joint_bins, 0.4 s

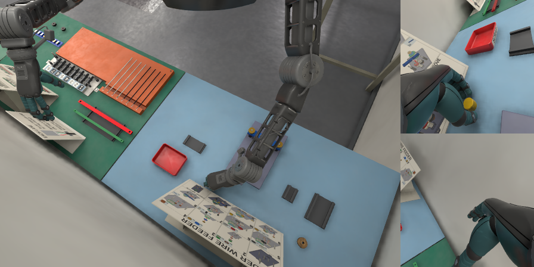R joints -30 59 47 129 66 -80 14, 405 -467 411, 0 0 -100, 100 0 0, 96, tips 15 -12 123, 21 106 124, 4 106 125, -13 107 122. L joints 44 12 -68 45 88 -45 -68, 555 30 19, 0 0 -100, -19 98 0, 34, tips 15 -22 124, 23 -71 125, 7 -72 125, -10 -40 66. Torso joints 525. Base. Camera 751 64 974, -40 -12 -91, -6 99 -10

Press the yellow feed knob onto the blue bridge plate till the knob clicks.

128 128 128 128 128 128 128 255 128 128 128 128 128 128 128 128 128 128 128 128 128 127 128 127 128 128 127 69 128 125 128 128 131 128 128 132 128 128 128 128 128 128 128 128
